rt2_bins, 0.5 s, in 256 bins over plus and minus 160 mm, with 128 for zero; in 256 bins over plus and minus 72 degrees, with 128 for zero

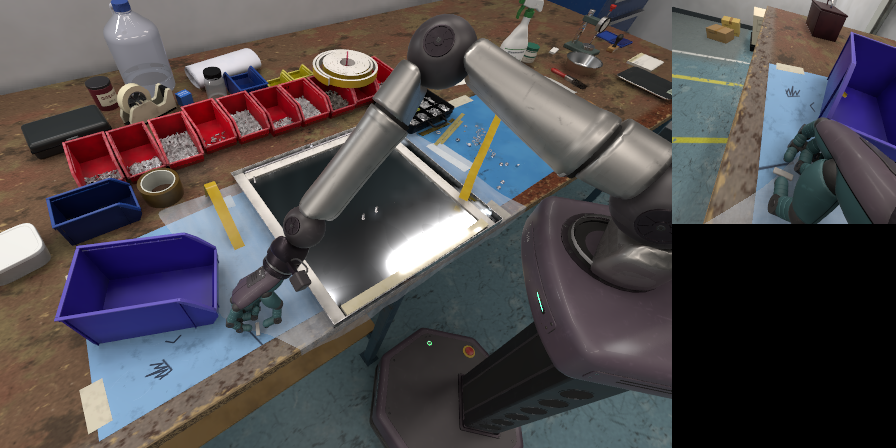R 593 129 10, -16 34 -93, 90 43 0, 10, tips 17 29 107, 18 64 108, 7 43 74, -10 40 66, -22 39 59. Camera 431 361 680, 7 -62 -78, -98 -19 6

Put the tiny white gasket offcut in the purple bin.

0 129 128 121 128 128 128 232 128 130 128 128 126 128 128 128 128 128 128 128 128 128 128
